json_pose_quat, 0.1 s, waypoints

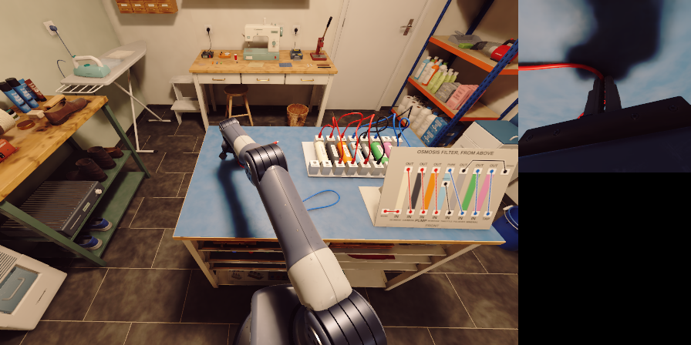R 731 268 18, 25 -6 -97, 20 98 0, 5. Base. Camera 21 156 692, 68 1 -74, 2 -100 0
{"arm": {"position": [0.731, 0.268, 0.018], "rotation": [0.131, 0.101, 0.986, -0.015], "gripper": 0.005}, "base": [0.000, 0.000, 0.000]}

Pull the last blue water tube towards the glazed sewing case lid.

{"arm": {"position": [0.731, 0.268, 0.019], "rotation": [0.131, 0.101, 0.986, -0.014], "gripper": 0.000}}
